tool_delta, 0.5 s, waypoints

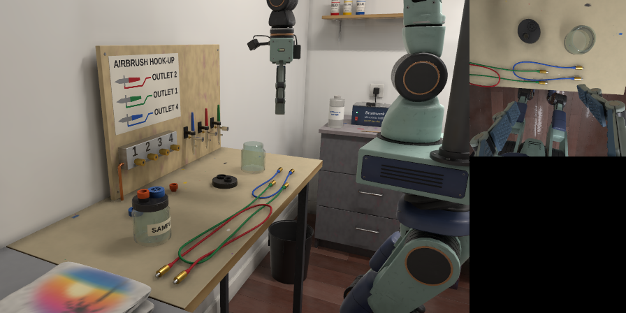R 128 171 1073, 1 100 0, 12 -1 99, 103. Base. Camera 407, 0 29 96, 100 0 0

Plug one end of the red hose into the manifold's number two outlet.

R616430550500502478487 B500500500
